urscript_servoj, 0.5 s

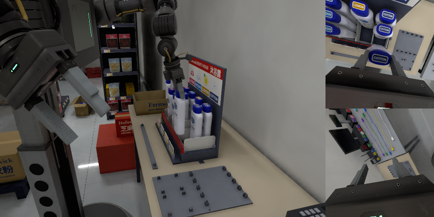R joints 94 117 -73 143 -73 -10 38, 312 -565 474, 63 -14 -77, -75 17 -64, 70. L joints 102 0 -117 104 -68 -8 26, 500 43 317, 25 7 -97, 23 -97 -1, 57. Torso joints 917. Base. Camera 430 -843 607, -1 93 -38, 100 0 -1
servoj([1.6409, 2.0397, -1.2731, 2.4911, -1.2679, -0.1661, 0.6578]) # right
rq_move(92) # right
servoj([1.7852, -0.0026, -2.0381, 1.8168, -1.1902, -0.1323, 0.4572]) # left
rq_move(123) # left
set_torso([0.917])
set_base([0.000, 0.000, 0.0000])

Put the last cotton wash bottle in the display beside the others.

servoj([1.6431, 2.0441, -1.2782, 2.4884, -1.2634, -0.1652, 0.6505]) # right
servoj([1.7608, 0.0242, -2.0300, 1.6973, -1.1848, -0.1196, 0.3208]) # left
rq_move(145) # left
set_base([0.000, 0.000, 0.0002])
